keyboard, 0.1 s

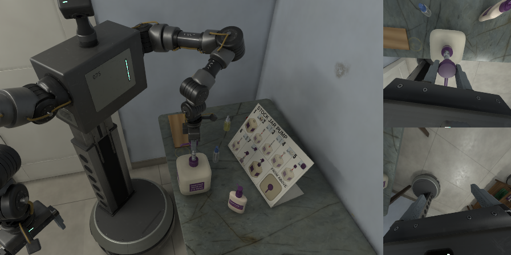R -388 724 299, 0 100 0, -56 0 -83, 110. L 9 901 801, 0 100 0, 5 0 -100, 38. Base. Camera 1189, 0 71 71, 100 0 0

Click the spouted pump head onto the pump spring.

L> f5 x10
